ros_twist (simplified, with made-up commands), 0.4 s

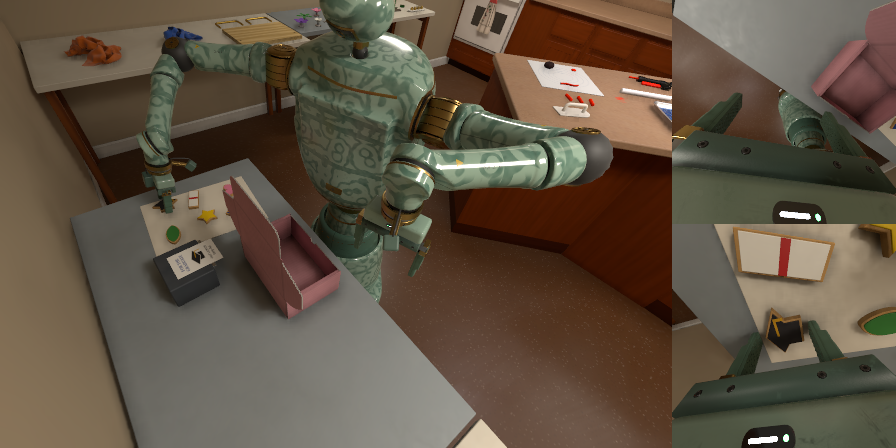R 463 -425 20, 15 -8 -99, 39 92 -1, 65. L 430 280 247, 1 0 -100, 1 -100 0, 110. Base. Camera 835 368 755, -61 -31 -73, -52 85 8

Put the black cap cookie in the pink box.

right_twist: {linear: {x: 0.000, y: 0.000, z: 0.001}, angular: {x: 0.00, y: 0.00, z: 0.00}}
right_gripper: {position: 0.059}
left_twist: {linear: {x: 0.000, y: 0.000, z: 0.000}, angular: {x: 0.00, y: 0.00, z: 0.00}}
left_gripper: {position: 0.110}
cmd_vel: {linear: {x: 0.000, y: 0.000}, angular: {z: 0.000}}
